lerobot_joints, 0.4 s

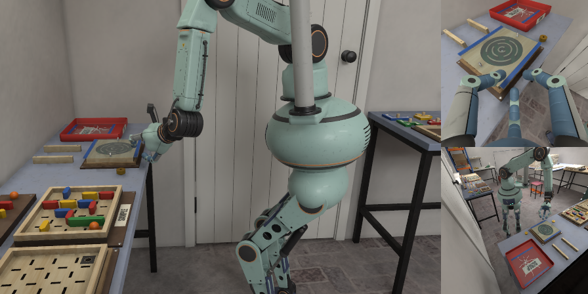R joints -63 57 106 -90 67 -75, 363 342 56, 81 -31 -50, -54 -72 -43, 34, tips 0 -25 147, 22 12 146, -22 12 146. Torso joints 268. Base. Camera -327 1221 457, 41 -85 -34, -90 -44 2
{"j1.pos": -63.2, "j2.pos": 57.4, "j3.pos": 106.2, "j4.pos": -90.2, "j5.pos": 66.7, "j6.pos": -74.7, "grip.pos": 24, "thumb_x.pos": 0.0, "thumb_y.pos": -25.3, "thumb_z.pos": 146.6, "index_x.pos": 21.7, "index_y.pos": 12.3, "index_z.pos": 146.3, "middle_x.pos": -21.5, "middle_y.pos": 12.3, "middle_z.pos": 146.5, "t1.pos": 267.8, "forward.pos": 0.0, "left.pos": 0.0, "turn_left.pos": 0.0}

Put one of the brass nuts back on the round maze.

{"j1.pos": -60.7, "j2.pos": 47.4, "j3.pos": 104.5, "j4.pos": -76.9, "j5.pos": 51.2, "j6.pos": -88.7, "grip.pos": 26, "thumb_x.pos": 0.0, "thumb_y.pos": -26.9, "thumb_z.pos": 146.6, "index_x.pos": 22.9, "index_y.pos": 13.5, "index_z.pos": 146.3, "middle_x.pos": -23.0, "middle_y.pos": 13.0, "middle_z.pos": 146.0, "t1.pos": 267.8, "forward.pos": -0.1, "left.pos": 0.1, "turn_left.pos": 0.0}
